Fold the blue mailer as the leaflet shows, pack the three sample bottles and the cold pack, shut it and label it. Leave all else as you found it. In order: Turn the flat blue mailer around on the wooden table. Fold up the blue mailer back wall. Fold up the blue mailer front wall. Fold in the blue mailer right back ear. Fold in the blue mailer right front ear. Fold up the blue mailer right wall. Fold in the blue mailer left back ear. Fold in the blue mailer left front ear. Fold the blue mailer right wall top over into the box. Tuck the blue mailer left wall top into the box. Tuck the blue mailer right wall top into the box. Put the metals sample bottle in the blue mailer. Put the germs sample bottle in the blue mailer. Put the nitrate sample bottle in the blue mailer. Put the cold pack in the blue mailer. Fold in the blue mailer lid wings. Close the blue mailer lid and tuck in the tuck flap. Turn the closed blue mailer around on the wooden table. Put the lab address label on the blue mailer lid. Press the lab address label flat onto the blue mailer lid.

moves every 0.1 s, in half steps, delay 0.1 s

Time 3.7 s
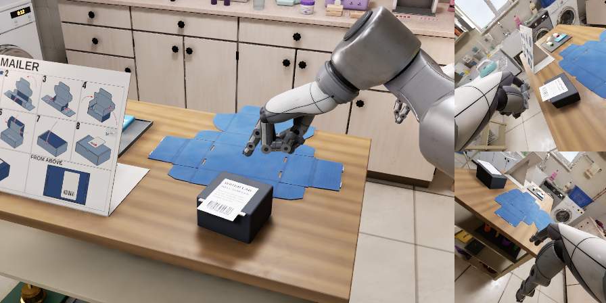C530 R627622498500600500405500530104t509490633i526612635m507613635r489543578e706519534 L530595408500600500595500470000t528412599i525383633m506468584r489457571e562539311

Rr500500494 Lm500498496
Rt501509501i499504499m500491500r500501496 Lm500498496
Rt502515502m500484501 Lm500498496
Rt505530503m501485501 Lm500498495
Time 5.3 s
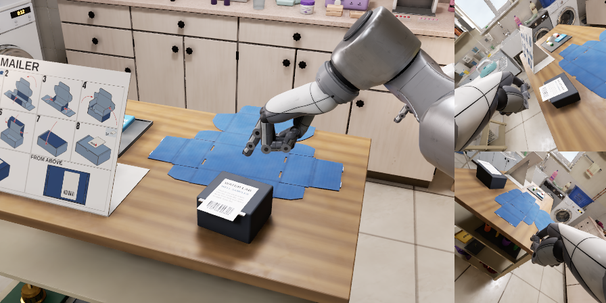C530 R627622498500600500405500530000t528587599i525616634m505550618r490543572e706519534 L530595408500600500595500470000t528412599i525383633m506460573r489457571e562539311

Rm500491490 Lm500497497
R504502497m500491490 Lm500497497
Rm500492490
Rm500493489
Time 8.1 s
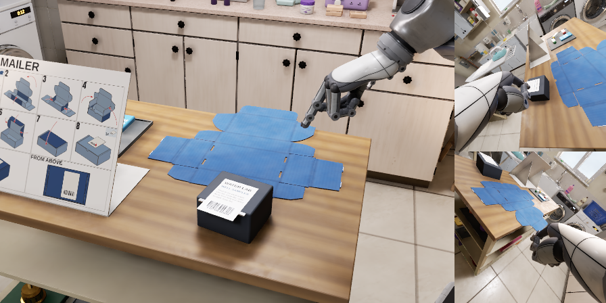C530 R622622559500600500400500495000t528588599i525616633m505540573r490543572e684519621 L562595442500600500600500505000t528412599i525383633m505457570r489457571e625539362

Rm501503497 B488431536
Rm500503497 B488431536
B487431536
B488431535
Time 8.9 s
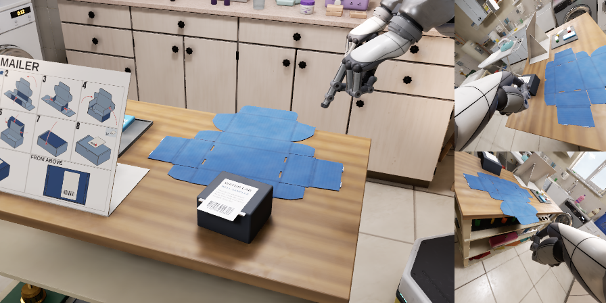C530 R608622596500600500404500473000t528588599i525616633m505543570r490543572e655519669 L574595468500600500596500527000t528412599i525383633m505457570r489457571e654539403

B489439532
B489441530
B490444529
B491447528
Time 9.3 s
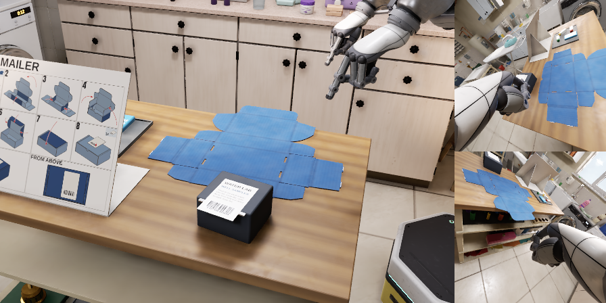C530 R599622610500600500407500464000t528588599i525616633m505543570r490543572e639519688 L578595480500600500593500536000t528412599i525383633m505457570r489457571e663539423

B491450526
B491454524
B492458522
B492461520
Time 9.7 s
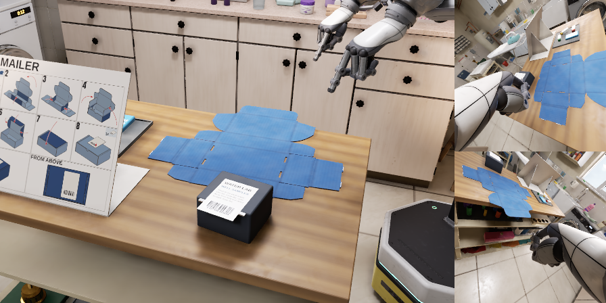C530 R592622621500600500410500457000t528588599i525616633m505543570r490543572e625519701 L580595490500600500591500542000t528412599i525383633m505457570r489457571e669539439

B493465518
B494470516
B495474513
B496478511
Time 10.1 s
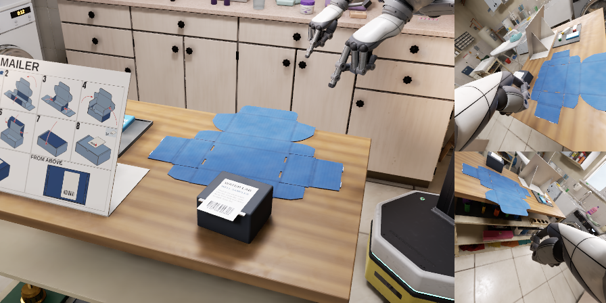C530 R586622628500600500412500453000t528588599i525616633m505543570r490543572e616519710 L581595497500600500588500547000t528412599i525383633m505457570r489457571e673539451

B497483509
B497488507
B498493504
B500497502
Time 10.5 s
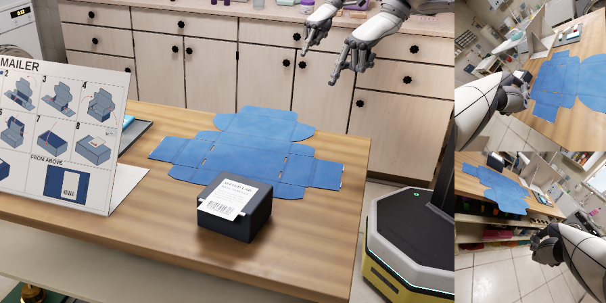C530 R584622631500600500413500451000t528588599i525616633m505543570r490543572e612519713 L582595499500600500587500549000t528412599i525383633m505457570r489457571e674539455

B501497502
B502492504
B504487507
B505481511
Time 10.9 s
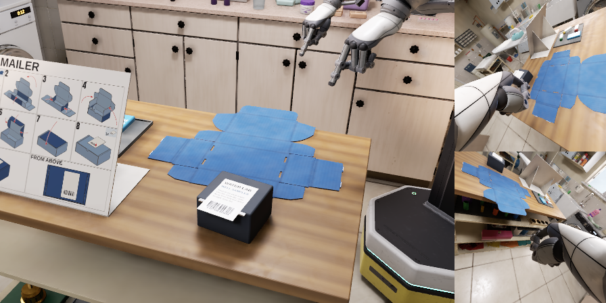C530 R581622631500600500413500450000t528588599i525616633m505543570r490543572e608519714 L581595499500600500587500550000t528412599i525383633m505457570r489457571e673539457

B507476514
B509471517
B510467520
B511462523
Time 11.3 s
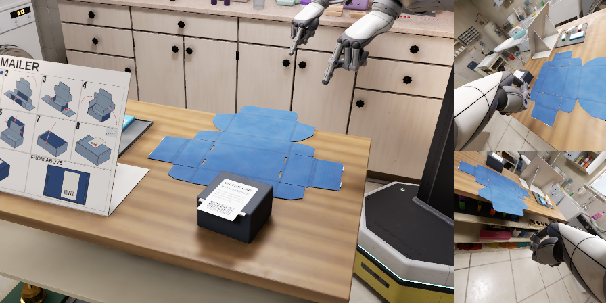C530 R570622633500600500416500446000t528588599i525616633m505543570r490543572e592519717 L576595502500600500584500554000t528412599i525383633m505457570r489457571e671539464

B513457525
B514453527
B516450530
B517446532
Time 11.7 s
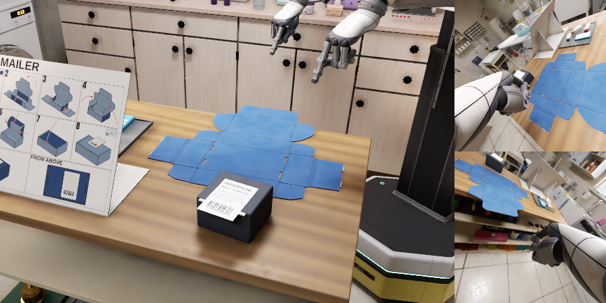C530 R552622635500600500421500439000t528588599i525616633m505543570r490543572e567519721 L569595505500600500579500561000t528412599i525383633m505457570r489457571e667539475

B518443534
B519440536
B519438537
B520436538
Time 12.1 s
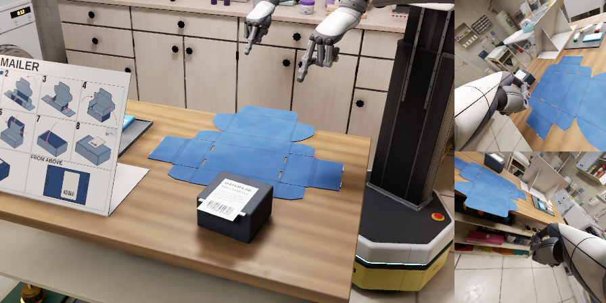C530 R528622635500600500428500430000t528588599i525616633m505543570r490543572e534519722 L560595508500600500572500570000t528412599i525383633m505457570r489457571e660539489

B521434539
B521434540
B521433540
B522432540
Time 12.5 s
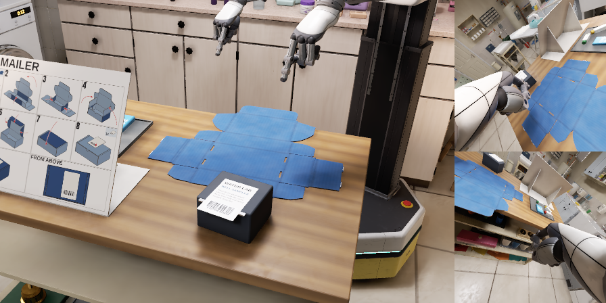C530 R502622632500600500437500422000t528588599i525616633m505543570r490543572e497519719 L549595509500600500563500578000t528412599i525383633m505457570r489457571e651539503

B522433540
B521434539
B520435539
B520436538
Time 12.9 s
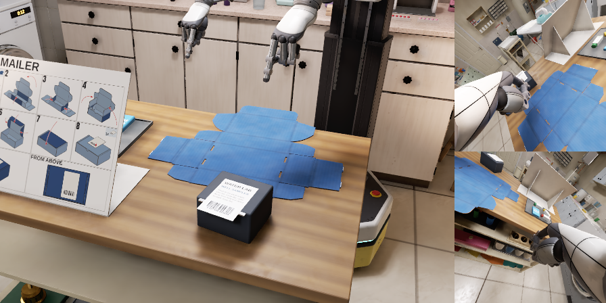C530 R476622626500600500447500415000t528588599i525616633m505543570r490543572e461519712 L538595510500600500553500585000t528412599i525383633m505457570r489457571e640539516

B520438537
B519441535
B517444533
B516447532
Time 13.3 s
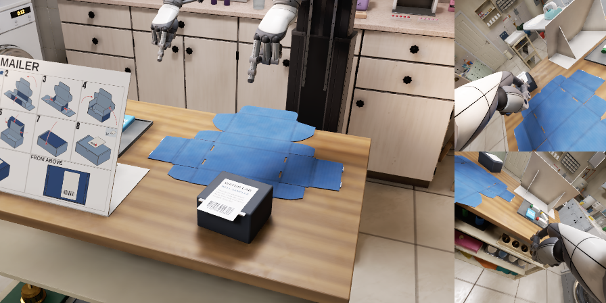C530 R453622618500600500457500410000t528588599i525616633m505543570r490543572e429519702 L527595509500600500543500590000t528412599i525383633m505457570r489457571e628539526

B515450530
B514454527
B513458524
B512463522
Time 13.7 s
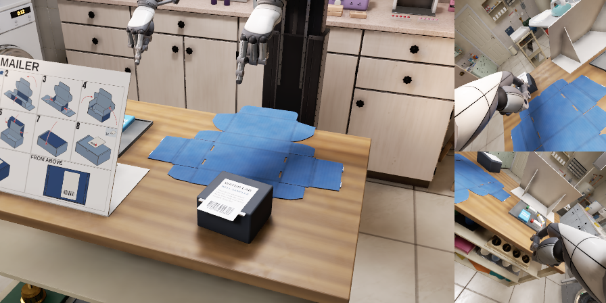C530 R437622610500600500465500406000t528588599i525616633m505543570r490543572e405519691 L520595508500600500536500593000t528412599i525383633m505457570r489457571e619539534

B510467520
B508472517
B506477513
B505483510
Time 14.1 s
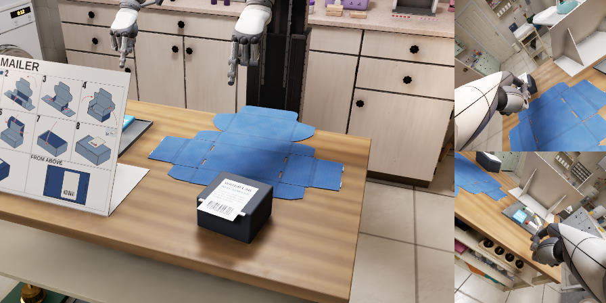C530 R427622605500600500470500405000t528588599i525616633m505543570r490543572e391519684 L515595507500600500531500595000t528412599i525383633m505457570r489457571e613539538

B504488507
B502493504
hold
hold
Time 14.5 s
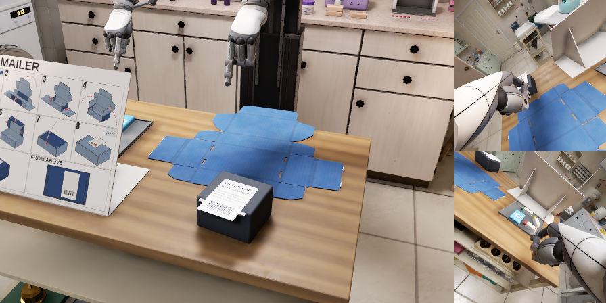C530 R424622603500600500471500404000t528588599i525616633m505543570r490543572e387519682 L514595506500600500529500596000t528412599i525383633m505457570r489457571e611539539

hold
hold
hold
R526506456496496501500 L542528514496508503500
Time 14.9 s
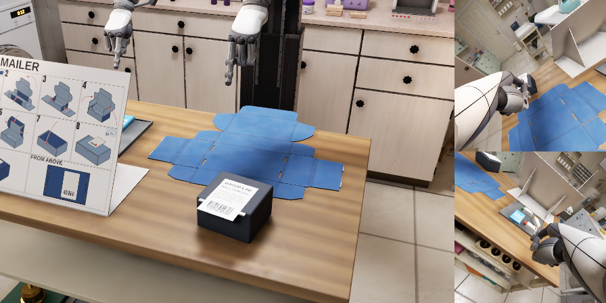C530 R424622603500600500471500404000t528588599i525616633m505543570r490543572e387519682 L514595506500600500529500596000t528412599i525383633m505457570r489457571e611539539

R550512408494492501500 L585556527491518506500
R563512389494492501500 L602570528489520506500
R563510391492492502500e503558387 L602570528491520506500e613530550
R559512392490490502500 L598568531491520506500
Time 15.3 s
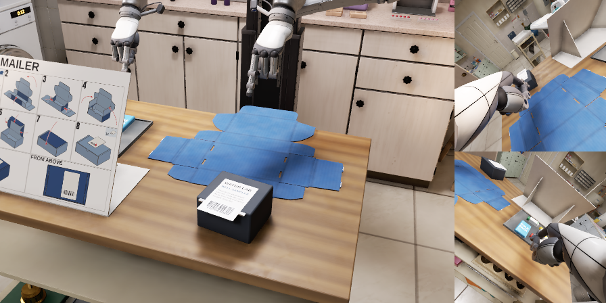C530 R436625580500600496477496403000t528588599i525616633m505543570r490543572e386532660 L533608511496600493542508590000t528412599i525383633m505456570r489457571e634547547

R559512392490490502500 L596568531491522506500
R559512392492492502500 L598570531491522506500
R561512389492492502500e533540395 L600570528491520506500
R561512391490490502500e540532398 L597570527491520506500
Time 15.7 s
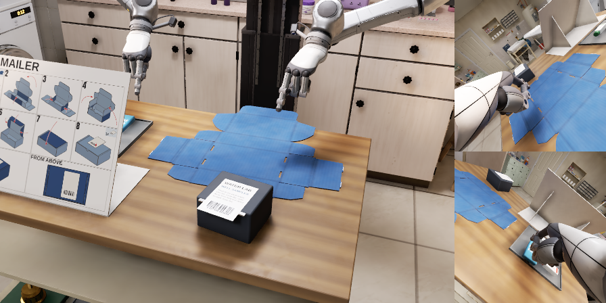C530 R449628556499600491483491402000t528588599i525616633m505543570r490543572e391542637 L554623517490599487555516582000t528412599i525383633m505456570r489457571e656552563

R559514392490490502500 L593574526491520506500
R557514392492492502500 L570590522493516506500
R557512390492492502500 L544598513496510503500e518560545
R557512390490492500500 L520566506e503540522
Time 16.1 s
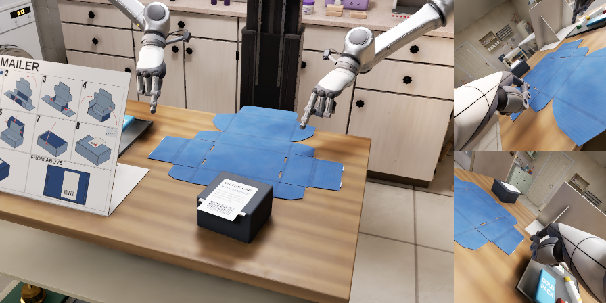C530 R461630531499599486490486401000t528588599i525616633m505543570r490543572e402549617 L569641521486598483564522574000t528412599i525383633m505456570r489457571e667561577

R557512390490492500500 L507522503e500516508
R557512392490490502500 Le500502502
R556518394490490502500
R542548418492494500500e570552453
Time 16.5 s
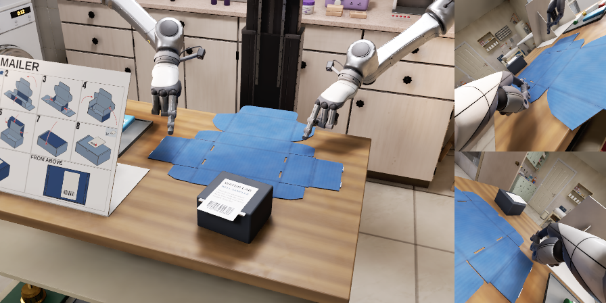C530 R474634507499598481497481402000t528588599i525616633m505543570r490543572e418555600 L570644521486598483564522574000t528412599i525383633m505456570r489457571e667563578

R529574445494496499500e562566473
R513554475e539552490
Re511522502 L498500502
R496502503
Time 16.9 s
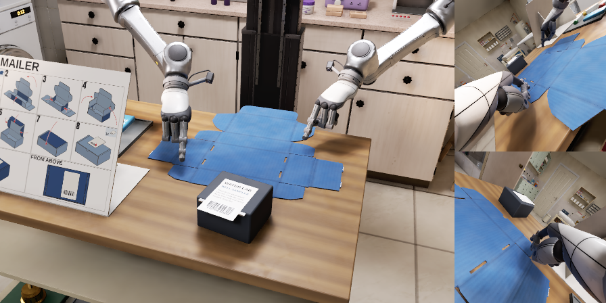C530 R478644499500598479499479402000t528588599i525616633m505543570r490543572e426564597 L570644521486598483564522574000t528412599i525383633m505457570r489457571e667563578

R498502502
hold
hold
L498500502
R498500500
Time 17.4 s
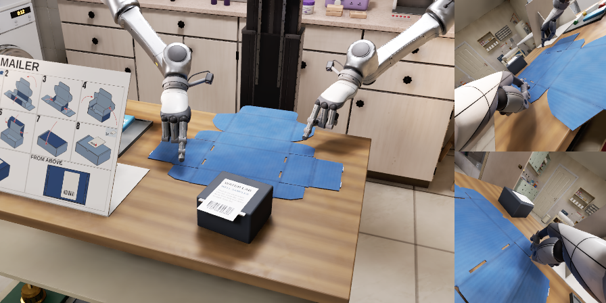C530 R478644499500598478499478402000t528588599i525616633m505543570r490543572e426564597 L570644521486598483564522574000t528412599i525383633m505457570r489457571e667563578

L498502500
L498502500
hold
hold
R500524500 L500522500
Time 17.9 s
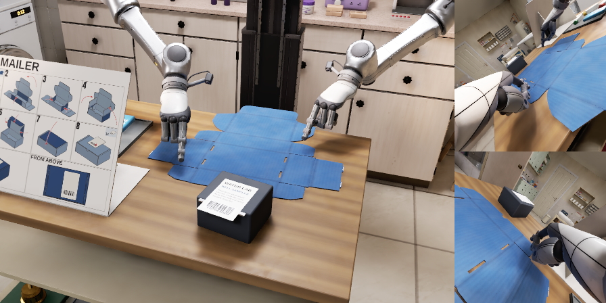C530 R478644498500598478499478402000t528588599i525616633m505543570r490543572e426564597 L570644521486598483564522574000t528412599i525383633m505456570r489457571e667563578

R500546498 L501544496500498500500
R500548498e521534502 L501546496
R498534502e513524503 L500536500
R494520520e496516511 L500520498
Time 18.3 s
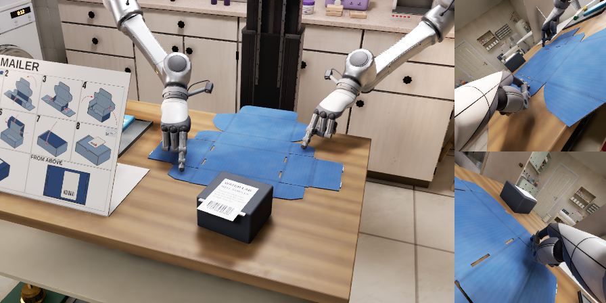C530 R478652498500598478499478402000t528588599i525617633m505543570r490543572e430571597 L570652520485598483563522574000t528412599i525382633m505456570r489457571e665570579

R487514533500502500500i501496501e481508518 L499514496500498500500i501504502
R484510542i501492503e472502524 L496512491502496498500i501508503
R484510550502502500500i501489504e467500527 L496510491502496498500i501512504
R482510559504498499500i502489504 L496510491504496497500i501513505
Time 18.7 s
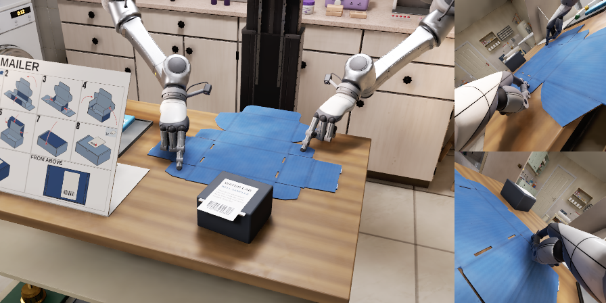C530 R475652505499597476498476403000t528588598i525620632m505543570r490543572e424572603 L569652519484597481562524575000t528411597i526381632m505456570r489457571e664572580

R477510564504494499500i502488504 L494510489504496497500i500511504
R475510568504490501500 L491512488503496495500i499509503
R476510572506486501500i501490504 L489512488503496495500i498509503
R477512578506482499500i500492503e452482547 L487512488i497511504
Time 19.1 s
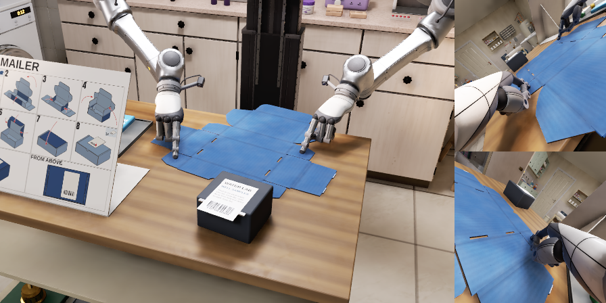C530 R471652518500597475503475403000t528587599i526617633m505543570r490543572e413571613 L567652516484597480560525576000t528412598i526383633m505456570r489457571e662574579

R478512580506480499500i499492503 L483512487505496495500i498511504
R480510582504480501500i497490503 L481512488e475494468
R485510583504480501500i497487504 L480512490e475494470
R488510582506480499500i497485505 L478512490i501508503e476496472
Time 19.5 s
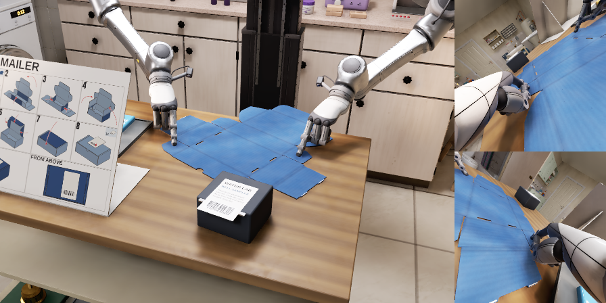C530 R467652535503597475517475405000t528589597i525619632m505544570r490543572e404569626 L563652513485597480559525577000t528413599i524384633m505456570r489457571e658574575

R491510584506478499500i498490504 L476512491i502507502e474500473
R494510581506478501500i500490503 L474514493i503505502e474502475
R497508576504478501500i502487505 L473512495i503504502e472500475
R502508571504476501500i504487504 L473512497i503502501e473500477
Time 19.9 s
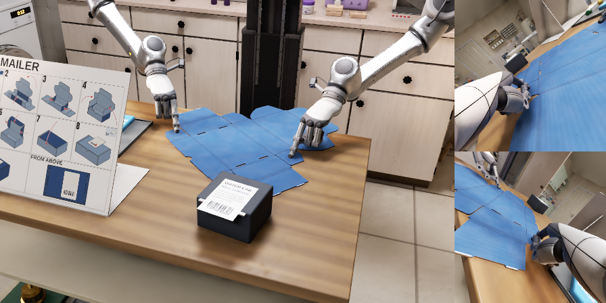C530 R466653552507597477532476408000t528587598i523617633m505543570r490543572e397567639 L558652511485597480558525577000t528412598i526383633m505456570r489457571e654575571

R506508568504476499500i505488504 L471512500503502495500i502504501e475500477
R507510564504478499500i505486504 L471510500504504497500i501505502
R510510559506478501500i505488504 L472508502504504497500i499511504
R513510552506480501500i503487504 L474508503i499510504
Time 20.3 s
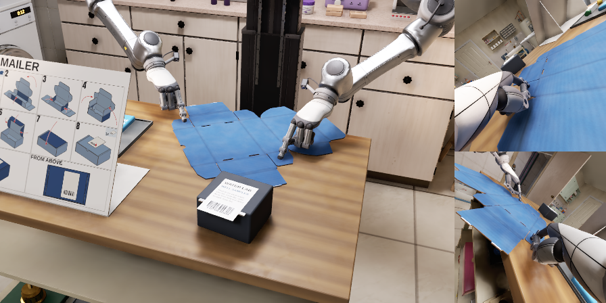C530 R467652565511597478547475415000t528588597i527617633m505544570r490543572e394566648 L552653510484597481559525577000t528411597i526379632m505456570r489457571e650577569

R514512548504482501500i500488504 L477508505503504495500i499512504
R512510540505482503500i497486504 L479510506i499513504
R511510534505484503500i496486504 L481510506504504497500
R506510521504490501500i496485504 Li502507503
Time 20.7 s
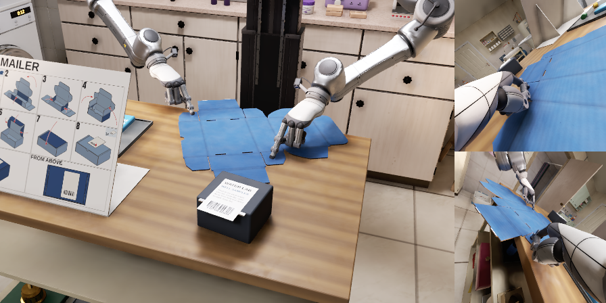C530 R470652574514597480557476422000t528588597i525618633m505544570r490543572e393566653 L547652511484597481561525575000t528411597i524383633m505456570r489457571e647578567

Ri498489504 Li504507503
R499510506i502493503 Li505507503
Ri506493503 Li505508503
R500502500i508491503 L501504504i505509503
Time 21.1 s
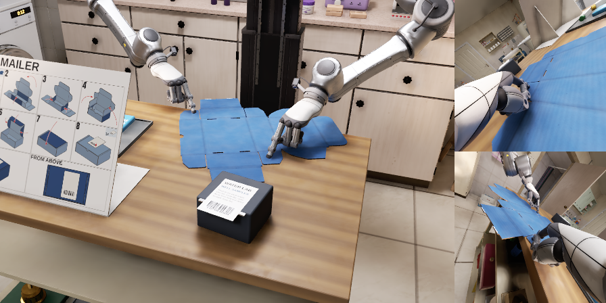C530 R471652576515597481559476423000t528588597i522619632m505544570r490543572e393566654 L546652511484597481561525575000t528412597i525382633m505456570r489457571e647578567

R508468488503500504500i508490504 L516470507i504510503
R518436470503504504500i506491503 L537434513504500497500i502510503e539428490
R532446438502510502500i500496501e508438402 L572442520502498498500i498503501e562428514
R546478415502516502500i497501500 L602476528502496498500i497500500e574450542
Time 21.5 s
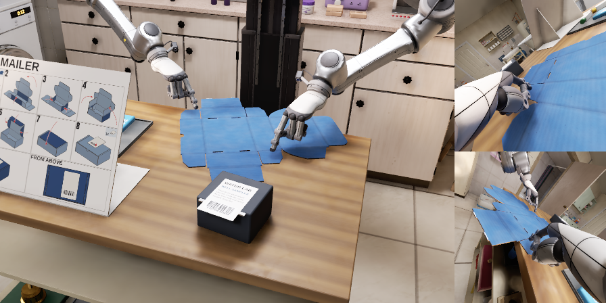C530 R473644570514597481557477421000t528588597i530613634m505544570r490543572e393556641 L552643513485597482561524576000t528412597i529389635m505456570r489457571e655567568

R551494402500518502500i496502499 L608504529502496500500i497498500e573468558
R551496400500516502500 L597514525502496500500i498498499e561480559
R551498400500516500500i499500500 L561512518e536488537
R553500399498518500500i499498501 Li500499500e511496512
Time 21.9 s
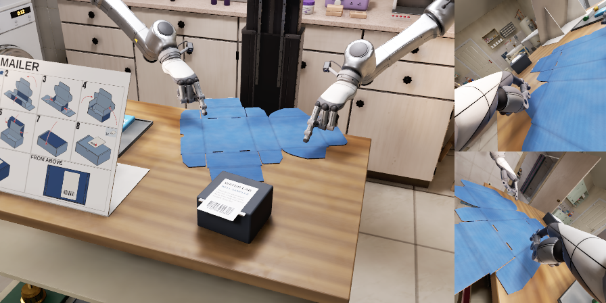C530 R484642549511598481547478415000t528589596i526615633m505544570r490543572e403556618 L573644518487597482559522578000t528411597i525385634m505456570r489457571e668562579

R552500397498518500500i499498501 L502502502i500502501
R552498397498518500500i500499500 Li500501501
R553498399498518500500
R553496399498518500500
